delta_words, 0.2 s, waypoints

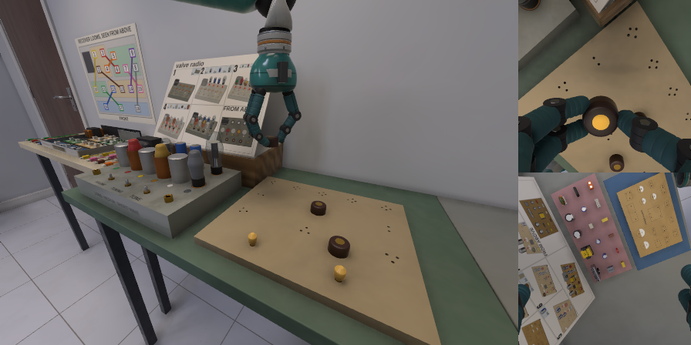R 383 -97 -241, 0 100 1, -66 -1 75, 126, tips 0 -75 146, 12 74 147, -12 74 147. L 28 87 393, 1 100 1, 94 -1 35, 21, tips 0 18 144, 12 -21 146, -12 -20 146. Base. Head 49 23. Camera 237, 0 39 92, 100 0 0

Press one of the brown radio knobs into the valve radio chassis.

R right 0 L left 57 up 6 away 4 tipaway 0 close 14t500472485i500525490m500524491 B500500500
